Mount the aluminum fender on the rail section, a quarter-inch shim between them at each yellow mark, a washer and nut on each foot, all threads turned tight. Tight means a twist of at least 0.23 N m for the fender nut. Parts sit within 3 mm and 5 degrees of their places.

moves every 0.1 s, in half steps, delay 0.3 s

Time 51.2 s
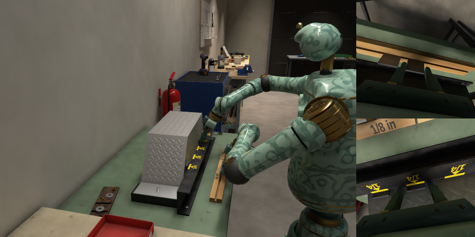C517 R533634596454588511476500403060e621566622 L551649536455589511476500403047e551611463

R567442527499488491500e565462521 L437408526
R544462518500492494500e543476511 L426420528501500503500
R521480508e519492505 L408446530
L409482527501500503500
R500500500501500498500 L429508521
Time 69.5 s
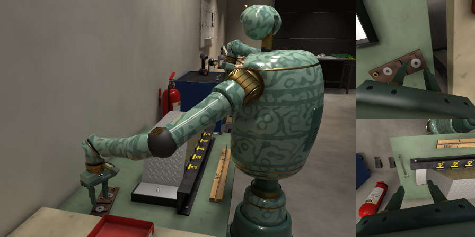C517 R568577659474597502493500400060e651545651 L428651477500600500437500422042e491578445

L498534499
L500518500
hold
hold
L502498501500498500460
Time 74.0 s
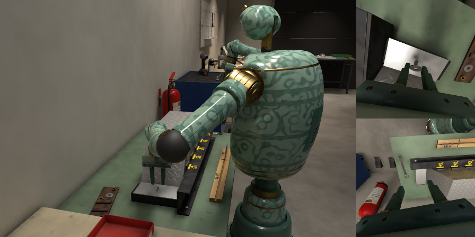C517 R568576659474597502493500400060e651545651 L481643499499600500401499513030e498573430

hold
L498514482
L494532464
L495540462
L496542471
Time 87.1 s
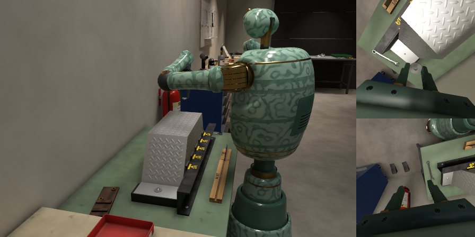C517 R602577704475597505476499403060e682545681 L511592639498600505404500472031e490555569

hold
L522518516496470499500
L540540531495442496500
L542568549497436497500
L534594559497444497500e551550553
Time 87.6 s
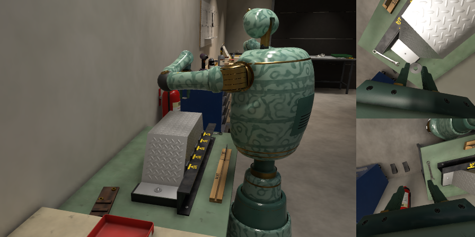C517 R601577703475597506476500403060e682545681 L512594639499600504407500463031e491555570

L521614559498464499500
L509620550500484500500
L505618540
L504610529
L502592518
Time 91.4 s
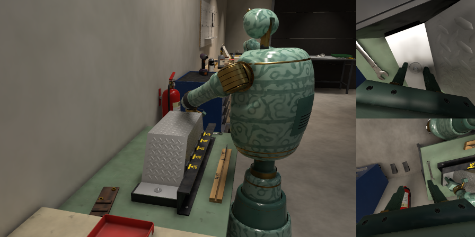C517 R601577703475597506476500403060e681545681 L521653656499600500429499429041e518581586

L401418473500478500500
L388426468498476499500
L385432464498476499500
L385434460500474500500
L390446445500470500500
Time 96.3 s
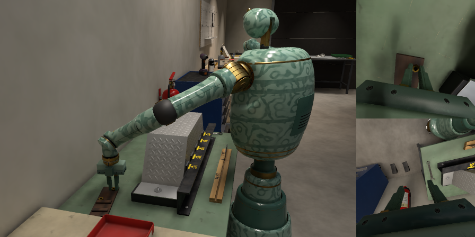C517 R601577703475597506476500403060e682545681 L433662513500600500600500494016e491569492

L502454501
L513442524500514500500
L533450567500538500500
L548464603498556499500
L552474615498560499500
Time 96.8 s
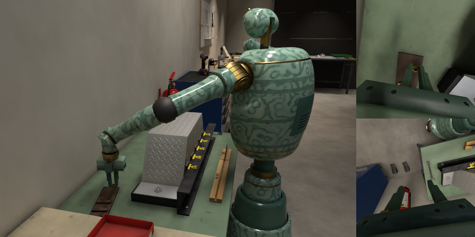C517 R601576703475597506476500403060e682545681 L434654515499600500599501490016e491564488

L551476623501558498500
L548474624501548498500e480512542
L544470625500538500500
L538468624500528500500
L538466624501522498500
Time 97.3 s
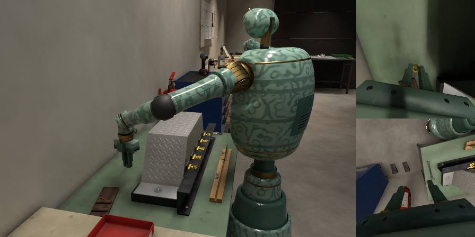C517 R601577703475597506476500403060e682545681 L447646546500600500582500443016e488565493

L536462624500518500500
L533460625500514500500
L531460624502510501500
L531458626502508501500
L529458624500506500500
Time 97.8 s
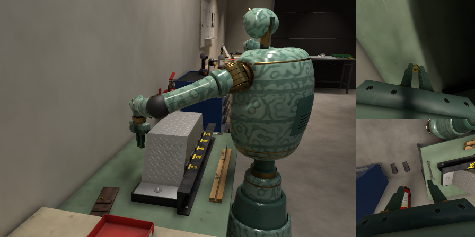C517 R601577703475597506476500403060e681545681 L457637579500600499569500427016e483569514

L531460624500506500500
L536462624
L543464622502506501500
L552468619502508501500
L561476614501508503500
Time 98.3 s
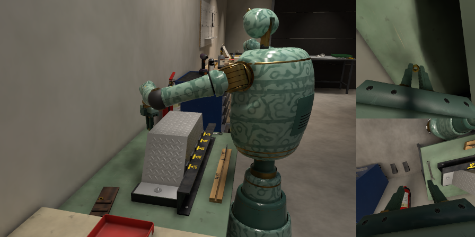C517 R601577703475597506476500403060e681545681 L465626613500600499564499423016e483567544

L575484610501508503500
L588498596502510501500
L602512578502512501500
L615526557500514500500
L622536540500514500500
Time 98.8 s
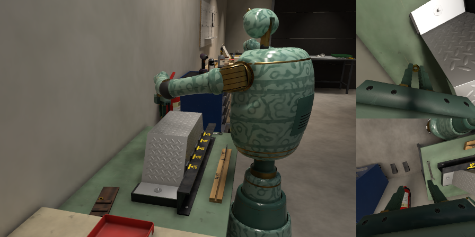C517 R601577703475597506476500403060e681545681 L484621644500600500558500419016e495564572

L618544528500512500500
L609552523501512498500
L583558518503510499500
L545560510
L518546502500502500500
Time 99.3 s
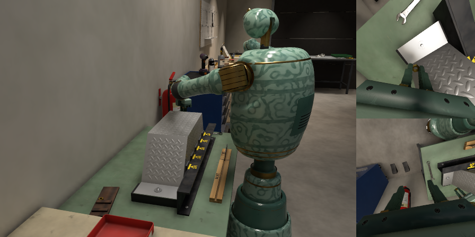C517 R601577703475597506476500403060e681545681 L515632655500600499548500412016e508570584

L504522499
hold
hold
hold
hold
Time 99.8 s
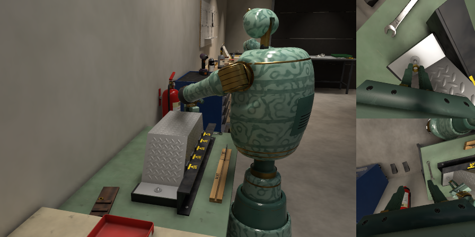C517 R601577703475597506476500403060e682545681 L521641656500600500545500411016e513575586

hold
L498500499
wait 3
L503516499
L502532501
L502538501
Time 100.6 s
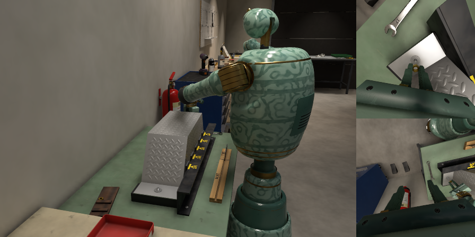C517 R601577703475597506476500403060e682545681 L521641656500600500545500411016e513575586

L500532500502500501500
L501518498
hold
hold
hold
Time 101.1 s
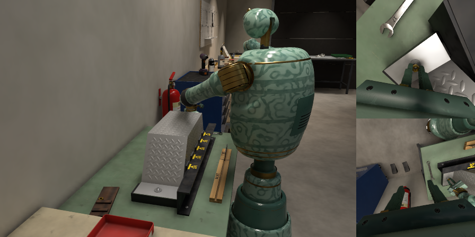C517 R601577703475597506476500403060e682545681 L521649656499600500545500411016e516579586

L500502500
L500504500
L500506500
L500506500
L500504500
hold
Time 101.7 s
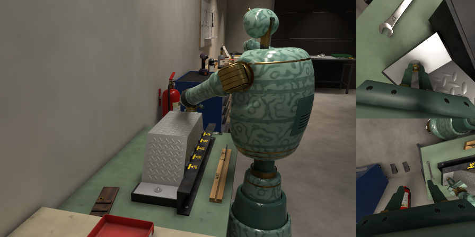C517 R601577703475597506476500403060e682545681 L521650656499600500545500411016e517579586

hold
L500502500
L500504500500508500500
L500504500500546500500
L498502499502590501500
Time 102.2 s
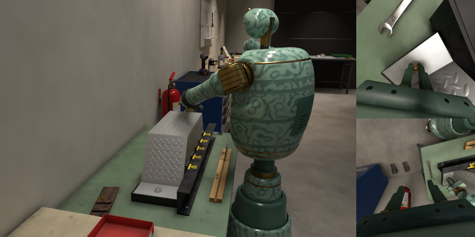C517 R601577703475597506476500403060e682545681 L521651656500600500545500411016e518579586

L498502499502610501500
L498502499502614501500
L497502501502614501500e499496502
L497502501501614503500
L499502502501614503500
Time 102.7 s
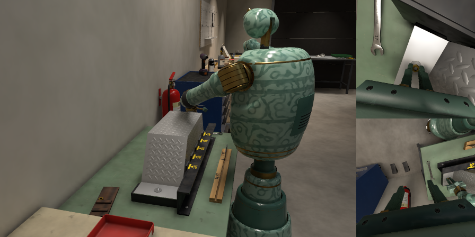C517 R601577703475597506476500403060e682545681 L521652656500600501471501404016e518580586

L499502502502614501500
L499502502500614500500
L499502502502614501500
L499502502502616501500
L499502502502616501500e499496504
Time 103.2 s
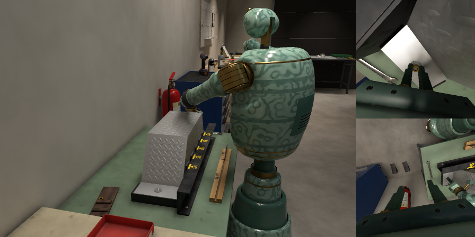C517 R601577703475597506476500403060e682545681 L521652656500600500402500478016e518580586

L499502502502614501500
L499502502502614501500
L501502503502614501500
L501502503502614501500
L501502503502616501500
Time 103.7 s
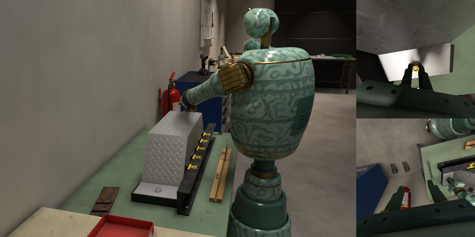C517 R601577703475597506476500403060e682545681 L521652656501600500434501575016e518579587

L501502503502614501500
L501502503502616501500e497498501
L502502501503614499500
L502502501503614499500
L502502501502614501500
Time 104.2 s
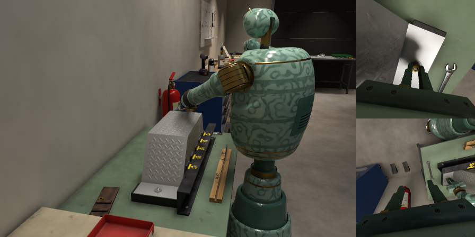C517 R601577703475597506476500403060e682545681 L521652656500600499534501594016e519579587

L502502501502616501500
L502502501503616499500
L500502500501616498500e498496499
L500502500500608500500
L500502500502566501500
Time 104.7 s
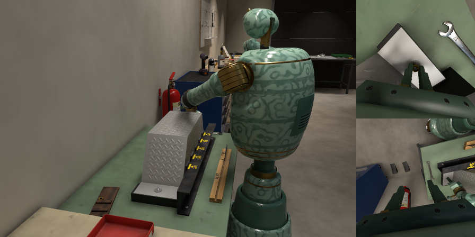C517 R601576703475597506476500403060e682545681 L521652656500600499599501516016e519580587

L500502500500524500500
L500502500500504500500
hold
L500502500500500500524
hold
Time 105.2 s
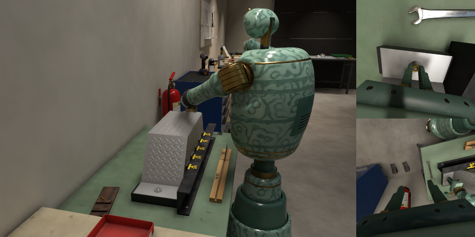C517 R601577703475597506476500403060e682545681 L521652656499600499594500465016e518580587

hold
hold
L503494499
L501470498
L492442497500496500500
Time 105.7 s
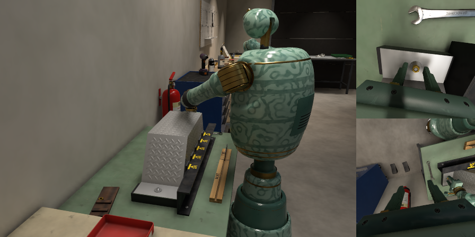C517 R601577703475597506476500403060e682545681 L521652657499600499594500465040e519580587

L464426487500472500500
L432422475500446500500
L405430468500424500500
L392442463500412500500
L389452460501408498500e446460461
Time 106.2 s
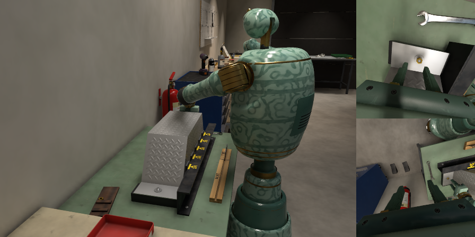C517 R601577703475597506476500403060e682545681 L513637654499600500599501485040e509574583

L391456454501406498500
L398464441498404499500
L404474431498400499500
L414486420500402500500
L422498410500402500500
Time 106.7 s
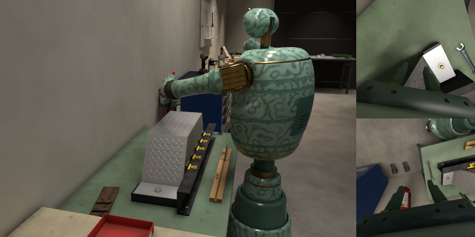C517 R601577703475597506476500403060e682545681 L484625642500600500576500565040e494565571

L433510399498400499500
L441518393498400499500
L442520390498400499500
L442518390500402500500
L443516394500402500500e487488414
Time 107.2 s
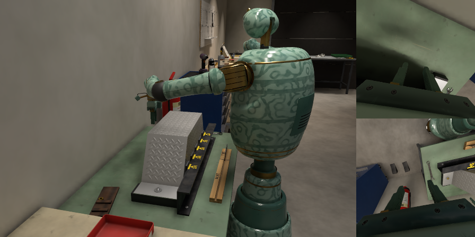C517 R601577703475597506476499403060e682545681 L464625617500600500493500600040e483563548

L442514396499402497500e491484424
L439510399499402497500
L439510399498402499500
L436508400500402500500
L438508403500404500500
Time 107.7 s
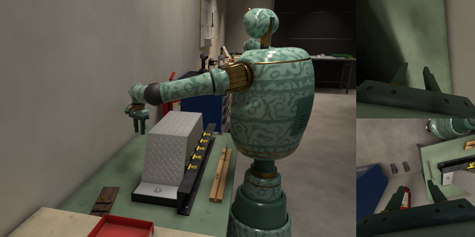C517 R601577703475597506476500403060e682545681 L448629588500600500415500553040e479561525

L447506417500418500500
L459502438498438499500
L476500466498464499500
L493500489
hold
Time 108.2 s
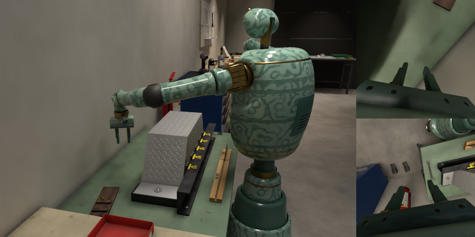C517 R601576703475597506476500403060e682545681 L433631565500600500403500476040e480559514

hold
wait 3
L501500503
hold
hold
hold
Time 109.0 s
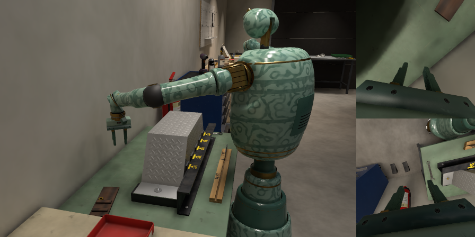C517 R601577703475597506476500403060e682545681 L432631564500600500404500472040e480559514

L503498499 B499502501
B496508505
B492517511
B488525517
B484531521
B481536524
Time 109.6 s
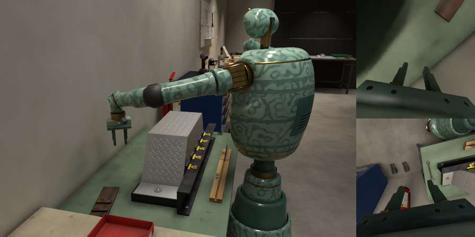C517 R599577701475597505477499403060e678545679 L432631560500600499404500471040e480559508

B480538526
B480539526
B481537525
B482534523
B485528519
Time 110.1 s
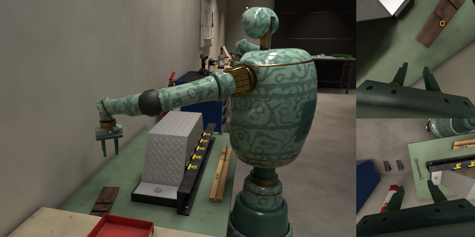C517 R582576679474597503486500401060e662545664 L427631525500600500407500463040e480559476

B489522514
B494514509
hold
hold
L501498503
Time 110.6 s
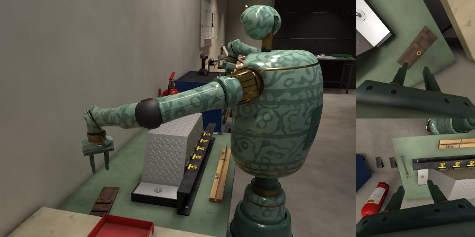C517 R569576660474597502493500400060e651545652 L425631495500600500410500456040e481559453

hold
hold
hold
hold
hold
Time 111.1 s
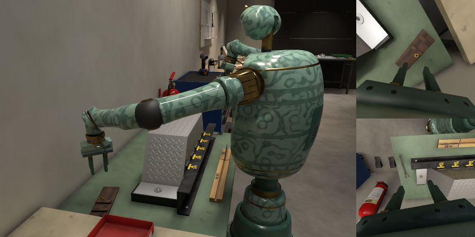C517 R568577660474597501493500400060e651545652 L425631494500600500410500456040e481559452

hold
L500500500500494500489
L500506500500462500500
L499512502500428500500
L501516503500410500500
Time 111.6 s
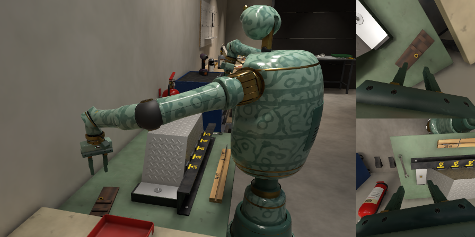C517 R568577660474597501493500400060e651545652 L425631494500600500411500455040e481559453

L501516503500404500500
L499516502500402500500
L499518502498400499500
L499518504501400498500
L499516504500402500500e497496509
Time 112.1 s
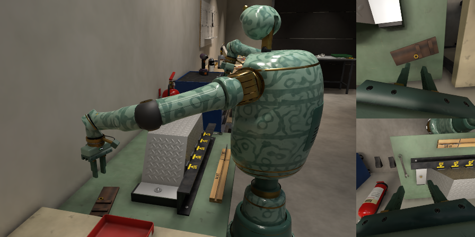C517 R568577660474597501493500400060e651545652 L425635494500600500462500407029e481560454

L501516503500402500500
L499514502500400500500
L499516502500400500500
L501518503500402500500
L501522503500402500500
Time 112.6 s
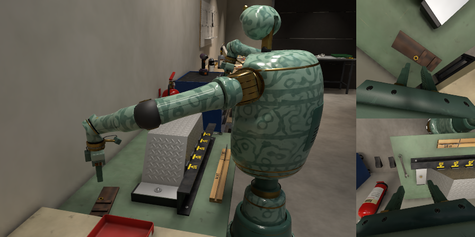C517 R568577660474597501493500400060e651545652 L425640495500600500552500414029e480560457

L499528504500406500500
L499542502500428500500
L499552502500456500500
L500536500500478500500
hold
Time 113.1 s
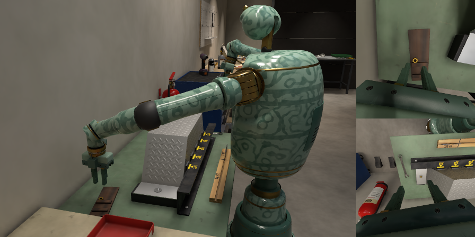C517 R568577660474597501493500400060e651545652 L424646496500600500599500486029e480563461

hold
hold
L499522496
L498542495
L499544497
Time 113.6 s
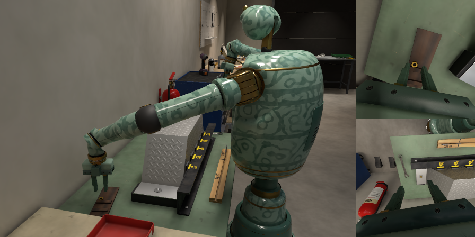C517 R568577660474597501493500400060e651545652 L424653496500600500600500501029e480566463

L499534497
L501518498
hold
L500500500
hold
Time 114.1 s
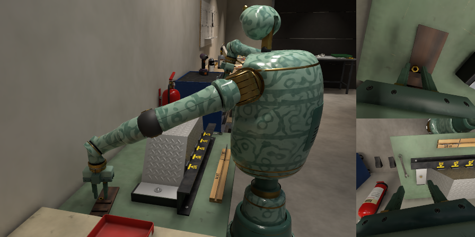C517 R568577660474597501493500400060e651545652 L424662495500600500600500501029e481572468

hold
L500498500500500500471
hold
hold
L503500499
L503494499
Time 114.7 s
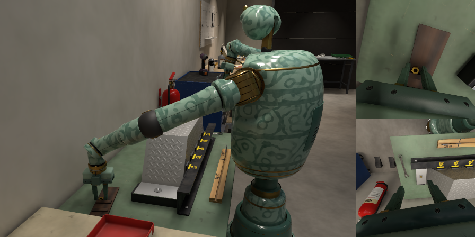C517 R568577660474597501493500400060e651545652 L424662495500600500600500501018e481572468

L503468499e494472481
L508440501500504500500
L544436501500516500500
L582444502500530500500
L609450504501540498500
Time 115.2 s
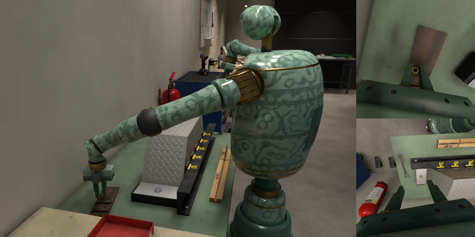C517 R568577660474597501493500400060e651545652 L425655496500600500600500500018e480567464

L625454507499546497500
L633456510499548497500
L635454509499550497500
L632460506499550496500
L630468507499548497500
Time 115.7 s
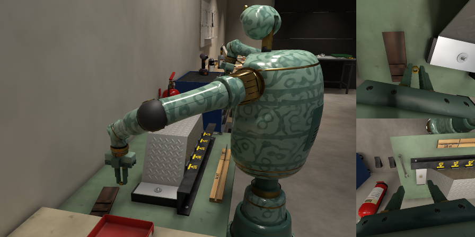C517 R568577660474597501493500400060e651545652 L453642497498600500593501464018e486556441

L600496507501538498500
L558532504501522498500
L527536501499510497500
L510518502
hold
